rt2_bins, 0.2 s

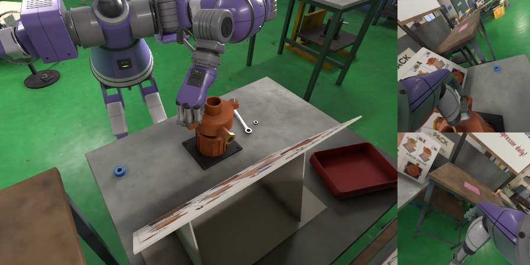R 419 -434 217, 0 0 -100, 100 0 0, 96, tips 15 -12 123, 21 106 124, 4 106 125, -13 107 122. L 537 103 142, 0 1 -100, -71 71 1, 3, tips 18 -34 107, 18 -60 108, 6 -44 74, -10 -40 66. Base. Camera 959 -34 550, -66 24 -71, 36 93 -2

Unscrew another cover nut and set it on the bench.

0 128 128 128 128 128 128 0 128 128 128 128 128 128 128 128 128 128 128 128 128 128 128 128 128 123 255 128 127 126 129 132 126 128 128 126 128 128 126 128 128 128
